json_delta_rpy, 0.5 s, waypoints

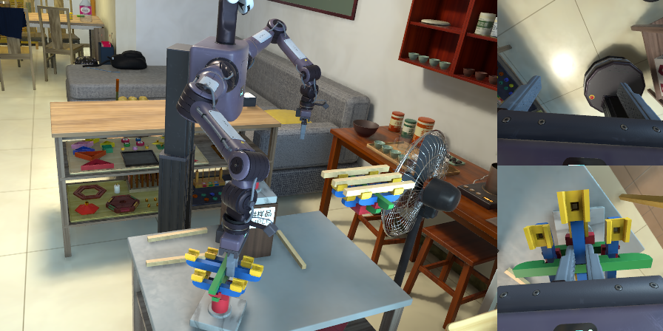R 250 -756 163, 0 -1 -100, -10 -99 1, 14. L 398 331 177, 0 0 -100, 0 -100 0, 110. Base. Camera 349 -1644 854, -9 91 -41, 98 14 10

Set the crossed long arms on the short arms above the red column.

{"right": {"position": {"x": 0.0, "y": 0.0, "z": -20.0}, "rotation": {"roll": 0.7, "pitch": -0.1, "yaw": -0.3}, "grip": 0.00}, "left": {"position": {"x": 0.3, "y": -0.1, "z": -0.1}, "rotation": {"roll": -0.1, "pitch": 0.0, "yaw": 0.0}}}
